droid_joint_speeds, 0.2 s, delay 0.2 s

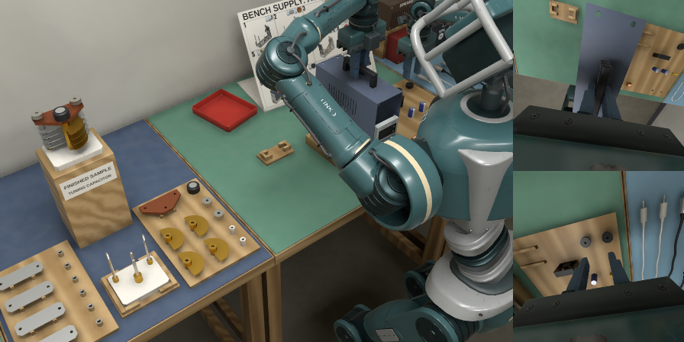R joints 93 58 -90 91 -88 93 -147, 494 -333 77, 0 0 -100, 0 -100 0, 35. L joints 123 14 -91 91 122 -96 78, 385 -1 263, 0 0 -100, 0 -100 0, 14. Torso joints 360. Base. Camera -458 839 1001, 63 -40 -67, -57 -82 -4

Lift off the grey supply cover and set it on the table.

[0.00, 0.00, 0.00, 0.00, 0.00, 0.00, 0.00, 0.68, 0.02, -0.01, 0.02, -0.05, 0.02, -0.05, -0.03, 1.00, 0.000, 0.000, 0.000, 0.00]
